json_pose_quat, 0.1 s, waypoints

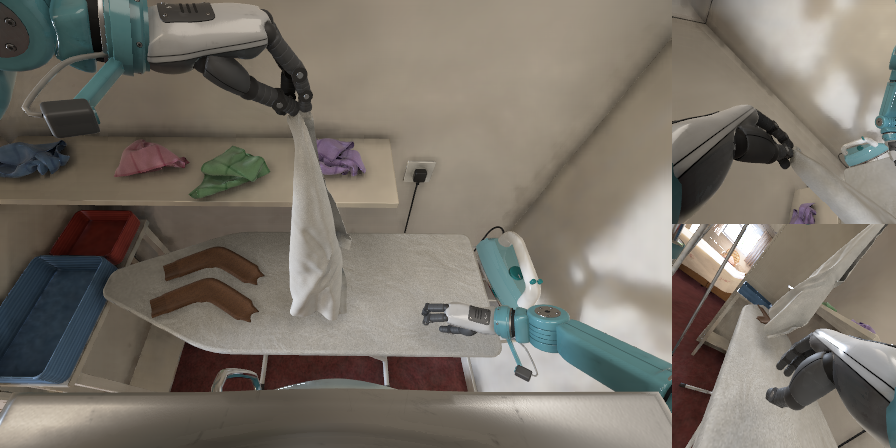R 303 -237 983, 14 36 -92, 34 86 39, 31, tips 15 24 125, 21 70 126, 4 70 125. L 382 52 1502, 19 -44 -88, -34 81 -48, 0, tips 15 -52 123, 21 -63 126, 5 -39 120. Base. Head 0 54. Camera 84 0 1696, 58 0 -81, 0 -100 0
{"right": {"position": [0.303, -0.237, 0.983], "rotation": [0.037, 0.186, 0.962, 0.194], "gripper": 0.031, "thumb": [0.015, 0.024, 0.125], "index": [0.021, 0.070, 0.126], "middle": [0.004, 0.070, 0.125]}, "left": {"position": [0.382, 0.052, 1.502], "rotation": [0.051, -0.194, 0.949, -0.244], "gripper": 0.000, "thumb": [0.015, -0.052, 0.123], "index": [0.021, -0.063, 0.126], "middle": [0.005, -0.039, 0.120]}, "base": [0.000, 0.000, 0.000], "head": [-0.001, 0.950]}

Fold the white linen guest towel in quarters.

{"right": {"position": [0.303, -0.237, 0.982], "rotation": [0.039, 0.188, 0.962, 0.193], "thumb": [0.015, 0.023, 0.125]}, "left": {"position": [0.380, 0.054, 1.503], "rotation": [0.044, -0.154, 0.957, -0.243], "thumb": [0.019, -0.077, 0.110], "index": [0.020, -0.040, 0.117], "middle": [0.005, -0.037, 0.119]}, "base": [0.000, -0.001, 0.000], "head": [0.008, 0.945]}
